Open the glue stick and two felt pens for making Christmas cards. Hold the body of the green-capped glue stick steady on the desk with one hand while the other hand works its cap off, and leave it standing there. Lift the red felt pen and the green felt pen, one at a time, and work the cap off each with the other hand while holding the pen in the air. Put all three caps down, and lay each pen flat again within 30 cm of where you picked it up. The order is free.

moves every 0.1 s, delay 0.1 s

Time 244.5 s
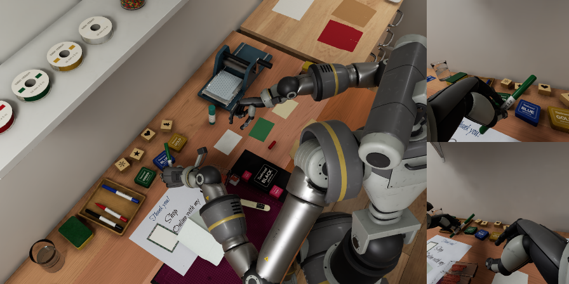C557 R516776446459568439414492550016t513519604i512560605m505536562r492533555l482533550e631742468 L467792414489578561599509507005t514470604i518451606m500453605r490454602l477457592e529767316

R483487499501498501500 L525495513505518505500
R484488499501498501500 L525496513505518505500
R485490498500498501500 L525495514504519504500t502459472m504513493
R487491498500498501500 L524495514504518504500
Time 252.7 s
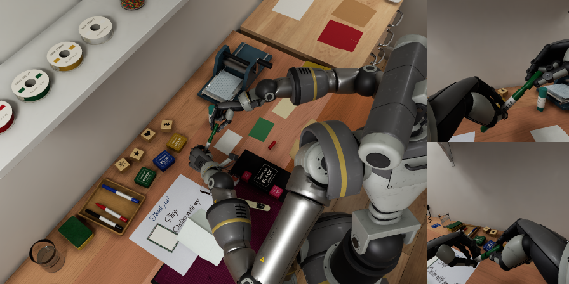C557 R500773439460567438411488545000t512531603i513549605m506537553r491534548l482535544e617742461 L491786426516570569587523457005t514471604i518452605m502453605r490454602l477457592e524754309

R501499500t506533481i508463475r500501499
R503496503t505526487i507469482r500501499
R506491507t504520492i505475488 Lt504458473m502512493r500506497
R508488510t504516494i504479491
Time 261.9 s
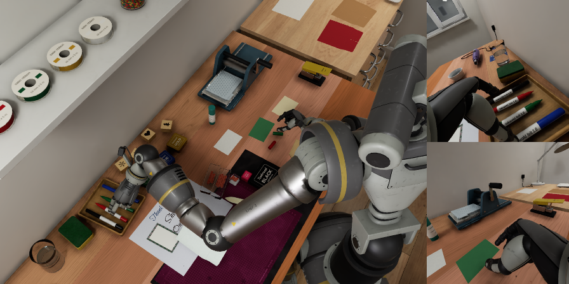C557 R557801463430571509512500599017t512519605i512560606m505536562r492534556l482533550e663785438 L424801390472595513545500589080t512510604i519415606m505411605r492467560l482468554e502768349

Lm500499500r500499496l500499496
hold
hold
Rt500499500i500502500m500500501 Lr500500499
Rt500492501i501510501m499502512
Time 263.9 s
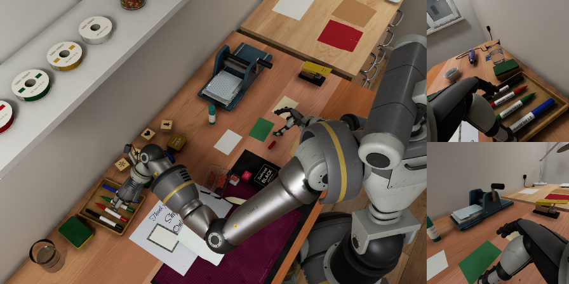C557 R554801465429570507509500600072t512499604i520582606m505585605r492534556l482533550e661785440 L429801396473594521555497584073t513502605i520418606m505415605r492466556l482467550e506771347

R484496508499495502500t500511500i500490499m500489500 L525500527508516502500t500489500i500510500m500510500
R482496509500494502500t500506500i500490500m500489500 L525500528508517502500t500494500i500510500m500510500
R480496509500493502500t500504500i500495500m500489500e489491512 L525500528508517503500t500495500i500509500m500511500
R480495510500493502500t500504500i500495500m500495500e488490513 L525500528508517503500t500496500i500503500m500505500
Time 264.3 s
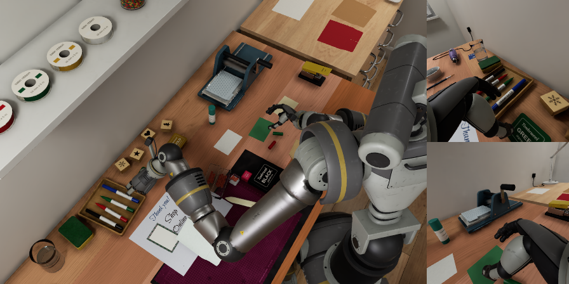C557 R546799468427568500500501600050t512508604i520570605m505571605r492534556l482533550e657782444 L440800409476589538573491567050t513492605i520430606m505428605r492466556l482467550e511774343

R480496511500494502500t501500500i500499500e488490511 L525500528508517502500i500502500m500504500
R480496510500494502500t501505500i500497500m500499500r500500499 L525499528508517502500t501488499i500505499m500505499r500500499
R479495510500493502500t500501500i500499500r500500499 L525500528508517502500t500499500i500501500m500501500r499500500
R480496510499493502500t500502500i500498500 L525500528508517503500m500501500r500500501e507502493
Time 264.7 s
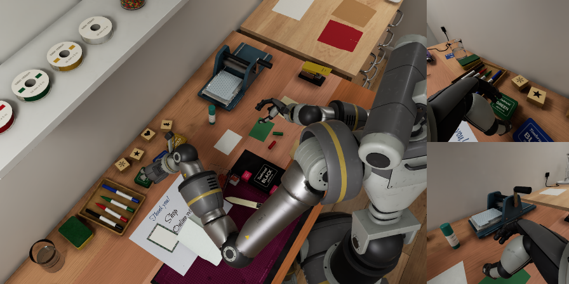C557 R538797472425566493491501600043t513512604i520567605m505569605r492534555l482533550e651778448 L451800421485583553588487545037t513484604i520434605m505434605r492466555l482467550e516776340

R480495511499493502500t500499500i500500501m500498500r500500501 L524500528508517503500m500499500r500500501
R480495511500494502500i500501500 L524500528508518502500
R479495510500494502500 L524499529508517502500
R479496510500493502500i500500499 L524500528508517502500
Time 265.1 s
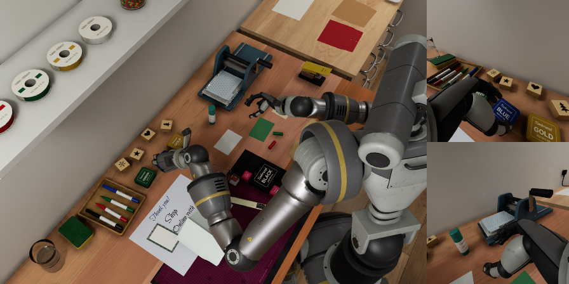C557 R529795476425564485481501598043t513511604i520567605m505567605r492534556l482533550e645774452 L462800434497576565597487520043t513489605i520433606m505433605r492466556l482467550e518777338

R480496510500493502500 L524500529508517503500e500499499
R480496510500494502500 L525500528508517503500e498498500
R480496510499494502500 L524499528508517502500e495498502
R480496510499493502500e482481511 L524500529508517502500e493498504
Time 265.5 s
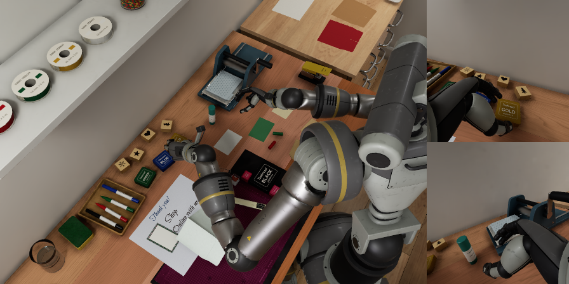C557 R520793480424561477471501596043t513511604i520567605m505567605r492534556l482533550e638768455 L473799446512568573599490494043t513489605i520433606m505433605r492466556l482467550e517777338

R481496510500494502500e483476512 L524500530508517503500
R483495508500495502500e484474511 L524499528508517503500
R486498506500496501500 L523500527507516502500
R489498506500496501500 L521501526507515502500
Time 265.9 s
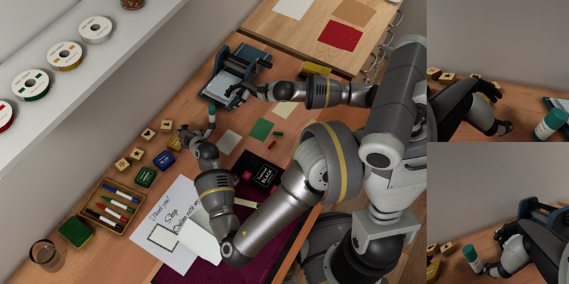C557 R512792484425559471464500593043t513511604i520567605m505567605r492534556l482533550e631758459 L484799459527560575595496469043t513489605i520433606m505433605r492466556l482467550e513775342

R491499505 L517500522506513502500
R494498504500498500500 L513499515504509501500
R496499501 L507499508502505500500
hold
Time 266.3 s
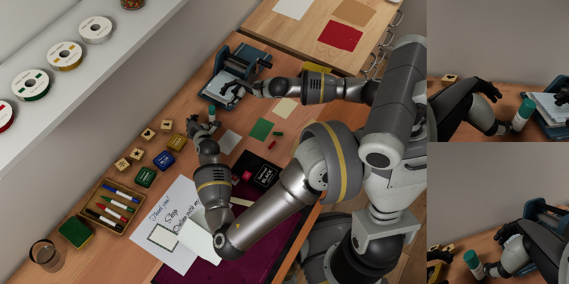C557 R510791485426559468461500592043t513511604i520567605m505567605r492534556l482533550e627755460 L490798466537556574590500456043t513489605i520433606m505433605r492466556l482467550e509773345

R500500500
hold
R499501499 L501501501
R494505494 L504508505
R487509489 L509514510
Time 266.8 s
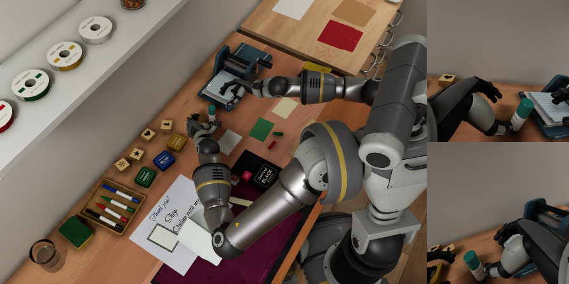C557 R509791485426559468461500592043t513511604i520567605m505567605r492534556l482533550e627755460 L490798466537556574589500455043t513489605i520433606m505433605r492466556l482467550e509773345

R481511486 L512516516
R478510485 L513516519
R480508488 L511512518
R485506492 L508507515
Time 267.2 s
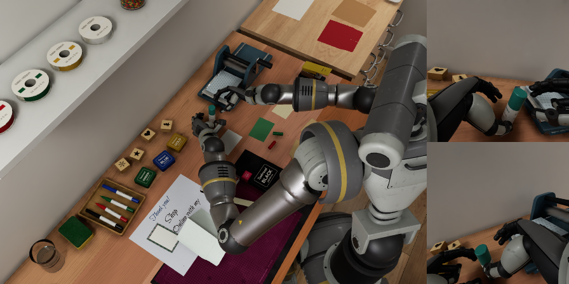C557 R501796479426559468461500592043t513511604i520567605m505567605r492534556l482533550e617757453 L495806473537556574589500455043t513489605i520433606m505433605r492466556l482467550e515781353

R492503496 L504503509
hold
hold
hold
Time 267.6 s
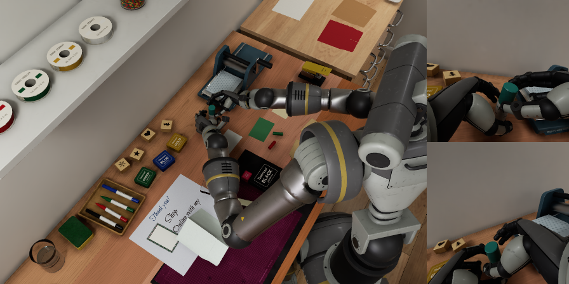C557 R498797478426559468461500592043t513511604i520567605m505567605r492534556l482533550e615757451 L496807476537556574589500455043t513489605i520433606m505433605r492466556l482467550e516782356

Rt500502500i500499500m500498500 L501500499t500498500i500502499m500501500
R501500499t500505500i500496500m500495500 Lt500494500i500505499m500505500
L501500499i500505500
Rt500505500i500495500m500495500 Lt500495500i500504500m500504500
R500501501t500504500i500496500m500495500 Lt500496500i500504500m500504500
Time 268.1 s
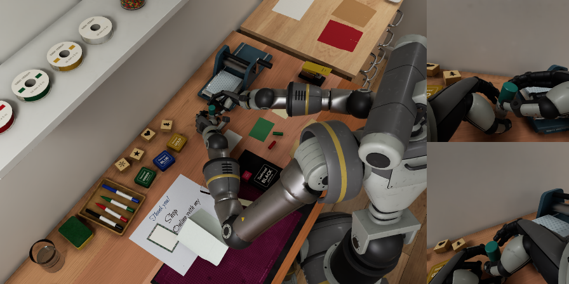C557 R498797477426559468461500592035t513515604i520564605m505562605r492534556l482533550e615758451 L497807476537556574589500455034t513484605i520437605m505437605r492466556l482467550e516783355

Rt500504500i500496500m500495500 Lt500496500i500505500m500504500
Rt500504500i500496500m500495500 Lt500496500m500504500
Rt500504500i500496500m500495500 Lt500496500i500504500m500504500
Rt500504500i500497500m500495500 Lt500495500i500505500m500504500
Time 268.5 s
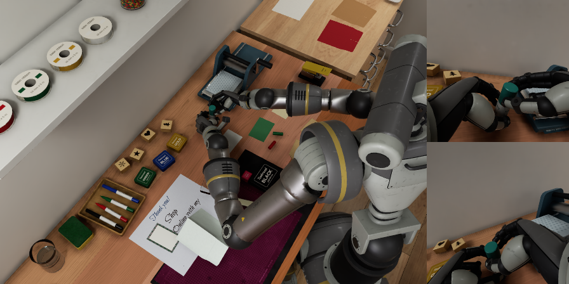C557 R498797478426559468461500592025t513520605i520558605m505556605r492534556l482533550e615758451 L497807476537556574589500455025t513479605i520442605m505442605r492466556l482467550e516783355

Rt499500500i500497501m501500500 Lt500501500i500500499m500504500
Ri500497501 Lt500498499i500501499m501500500
Ri500495500 Lt501485496i499507498m500505498r500500498l501500499
Ri500493500 Lt503471489i498514496m499511495l501500498
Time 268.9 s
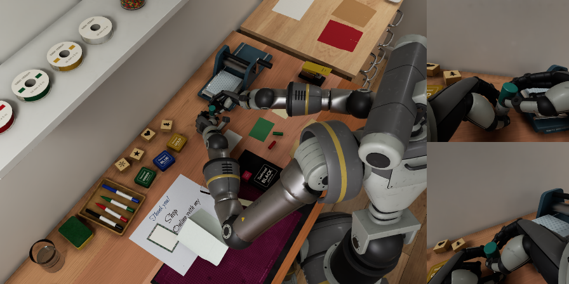C557 R498797477426559468461500592023t513519605i520555606m506556606r492534556l482533550e615757451 L497807476537556574589500455023t513479605i520443605m506444605r492466556l482467550e516783355

Rt501510498i499495499m499496499r500500499 L500501500t504463482i497519494m499517492r500500497
Rt502524493i498490496m499489496r500500498l500500499 L500502500l500500498
R500499500t504536484i497483492m499484492r500500497l500500498 L500503500r500500498l500500498
R500498500t504536482i497480491m499484492l501500498 L500503500i498518493r500500498
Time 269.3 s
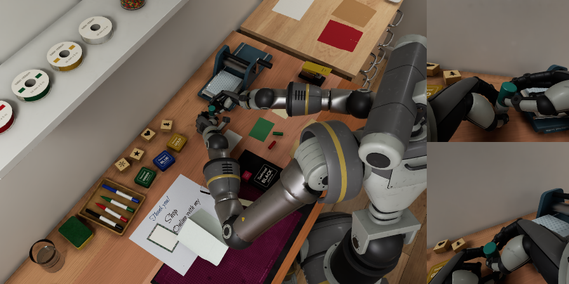C557 R498797477426559468461500592019t513522604i520554606m505553605r492534555l482533549e615757451 L497807476537556574589500455018t513476604i519445605m506445604r492466553l482467548e516783355

R500496500t505536482i497479491m499483491r500500498l501501498 L500504500r500500498l501499498
R500494500r500500498l501501498 L500505500
R500493500m500482491r500500498l500500498 Lr500500498l500500498
R500491500t507536482r500500498l500500498e502495506
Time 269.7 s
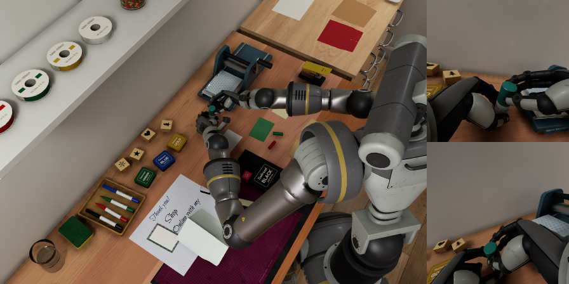C557 R498797477426559468461500592017t511523604i525552605m504553605r492534552l483534547e615757451 L497807476537555575589501455018t514476604i519445605m506445604r492466551l483466545e516783355

R500489500 L500505499499500500500r500500498l500500498
R500488501t510536482i490480491r500500498l500500498
R502491501 L500503499
R500491501t511528488i489482492m501486493r500501498l500501498 L500502499t500466483r500499499l500499499
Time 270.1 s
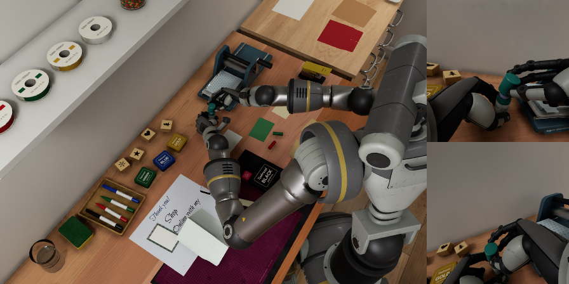C557 R498792477426559468461500592014t508525603i528551605m503552605r492533550l482533544e617755454 L497807476537555575590501455018t516476604i519445605m506445604r492467549l482466543e516783355

R500491500t512524490m501488494l500501499 L500500499
R500491499t512524491m501490495 L500499500
R500495500m501498499r499501499l500501500
Rt504524490m501503502 Lt500466483r499499499
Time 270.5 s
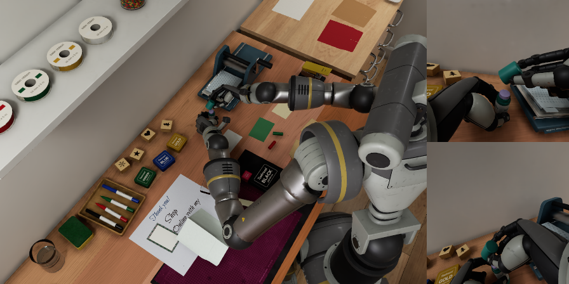C557 R498788477426559468461500592012t516525604i521556606m504543600r492534548l482534543e617754455 L497807476537556574590500455018t514475604i519445605m506444604r492466548l482465543e516783355

hold
hold
R511500502500501500500t501520493i497482494m500506504r500501499
R524500503500502500500t500517495i497484495m500507504e526509510
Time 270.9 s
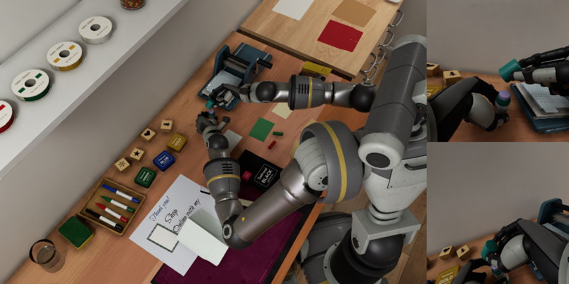C557 R499788477426559468461500592013t517525604i520556606m505544601r491535547l482535543e619755455 L497807476537556574589500455018t513475604i519445605m506444604r491465547l482465542e516783355

R536501505500503501500t500515495i497485495m500507503e538507516
R541504505500504501500t500512496e543508514
R540515505500504500500t500511497i498486496
R533528504499503500500t500509497i499486496
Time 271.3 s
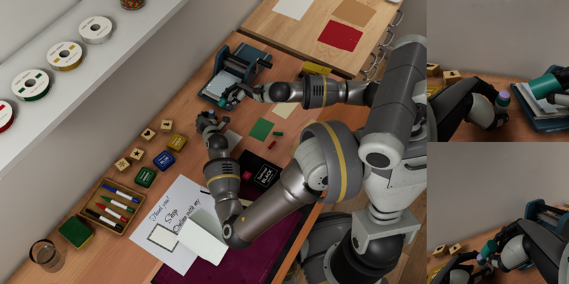C557 R514789480424559473466499594015t515525604i519558606m505548603r491536547l482535543e636760460 L497807476537556574589500455018t513475604i519445605m506444605r491465547l482465542e516783355

R519538503i499485496
R507542501t500509497i498484495
R501538499i498486496e495515487
R500531500t502510498i498488497m500497499e494511489
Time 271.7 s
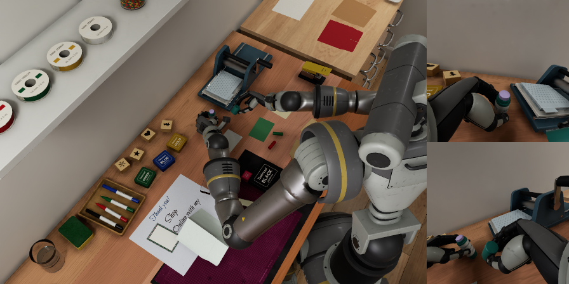C557 R521803481423558474467500595017t513523604i520555606m505551605r491536547l482535543e639767456 L497807476537556574589500455018t513475604i519445605m506444605r491465547l482465542e516783355

R500520501e495507492
R500512500e497504495
R500505500t503512497i498489496
Rt502513497i498488496 Lt502467484i499517494m499518492r500499500
